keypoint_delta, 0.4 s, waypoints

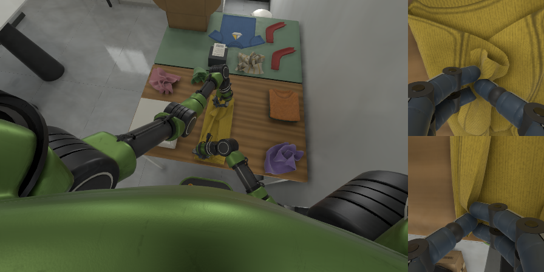R -22 843 215, -24 97 4, 96 24 -15, 0, tips 0 -7 145, 12 3 146, -12 3 146. L 87 833 520, -19 98 4, 84 19 -51, 0, tips 0 7 144, 12 -4 146, -12 -5 147. Base. Camera 871, 0 93 36, 100 0 0

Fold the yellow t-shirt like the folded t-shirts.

R489500502522507496523503496t500531479i500476485m500476485 L484506507519502495519505495t500471481i500524486m500525485 B500500500
